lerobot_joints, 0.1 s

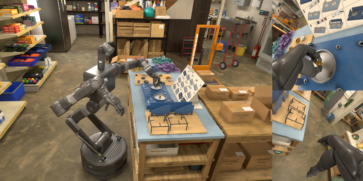R joints 122 85 -77 111 -84 91 -162, 391 -402 242, 0 0 -100, 99 17 0, 96, tips 15 -12 123, 21 106 124, 4 106 125, -13 107 122, -28 104 102. L joints 92 67 -77 124 59 -114 108, 424 358 82, 0 0 -100, -49 -87 0, 9, tips 15 -35 123, 23 -59 125, 6 -59 124, -10 -43 56, -22 -42 51. Torso joints 236. Base. Camera 919 -1264 962, -35 80 -49, 91 42 3
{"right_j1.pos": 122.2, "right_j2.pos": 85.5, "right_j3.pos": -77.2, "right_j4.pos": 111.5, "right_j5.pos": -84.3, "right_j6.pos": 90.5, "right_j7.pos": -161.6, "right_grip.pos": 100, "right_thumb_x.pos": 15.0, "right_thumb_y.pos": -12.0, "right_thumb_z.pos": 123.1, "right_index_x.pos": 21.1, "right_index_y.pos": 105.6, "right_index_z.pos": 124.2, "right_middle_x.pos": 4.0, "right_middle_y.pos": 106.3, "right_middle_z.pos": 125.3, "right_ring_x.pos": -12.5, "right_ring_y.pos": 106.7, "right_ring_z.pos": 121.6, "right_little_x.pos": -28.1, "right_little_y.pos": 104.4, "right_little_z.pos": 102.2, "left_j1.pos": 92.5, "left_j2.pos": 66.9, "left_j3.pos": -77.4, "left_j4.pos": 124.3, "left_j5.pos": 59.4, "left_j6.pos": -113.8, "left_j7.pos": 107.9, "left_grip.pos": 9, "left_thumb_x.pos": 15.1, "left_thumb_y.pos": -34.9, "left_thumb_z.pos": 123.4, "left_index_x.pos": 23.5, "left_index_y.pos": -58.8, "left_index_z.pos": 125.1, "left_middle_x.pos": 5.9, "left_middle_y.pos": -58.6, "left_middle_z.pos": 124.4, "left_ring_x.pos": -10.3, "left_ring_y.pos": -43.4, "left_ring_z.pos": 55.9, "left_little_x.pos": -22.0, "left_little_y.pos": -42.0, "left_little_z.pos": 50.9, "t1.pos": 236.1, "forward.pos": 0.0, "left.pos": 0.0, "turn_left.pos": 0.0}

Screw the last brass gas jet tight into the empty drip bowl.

{"right_j1.pos": 122.2, "right_j2.pos": 85.5, "right_j3.pos": -77.2, "right_j4.pos": 111.5, "right_j5.pos": -84.3, "right_j6.pos": 90.5, "right_j7.pos": -161.6, "right_grip.pos": 100, "right_thumb_x.pos": 14.9, "right_thumb_y.pos": -12.0, "right_thumb_z.pos": 123.1, "right_index_x.pos": 21.1, "right_index_y.pos": 105.6, "right_index_z.pos": 124.2, "right_middle_x.pos": 3.9, "right_middle_y.pos": 106.3, "right_middle_z.pos": 125.3, "right_ring_x.pos": -12.6, "right_ring_y.pos": 106.7, "right_ring_z.pos": 121.6, "right_little_x.pos": -28.2, "right_little_y.pos": 104.3, "right_little_z.pos": 102.2, "left_j1.pos": 91.7, "left_j2.pos": 67.1, "left_j3.pos": -77.8, "left_j4.pos": 124.5, "left_j5.pos": 58.7, "left_j6.pos": -113.1, "left_j7.pos": 108.3, "left_grip.pos": 0, "left_thumb_x.pos": 15.3, "left_thumb_y.pos": -48.2, "left_thumb_z.pos": 118.7, "left_index_x.pos": 22.6, "left_index_y.pos": -52.3, "left_index_z.pos": 122.8, "left_middle_x.pos": 5.7, "left_middle_y.pos": -52.1, "left_middle_z.pos": 121.5, "left_ring_x.pos": -10.8, "left_ring_y.pos": -43.7, "left_ring_z.pos": 55.3, "left_little_x.pos": -21.5, "left_little_y.pos": -41.9, "left_little_z.pos": 50.9, "t1.pos": 236.1, "forward.pos": 0.0, "left.pos": -0.1, "turn_left.pos": 0.0}
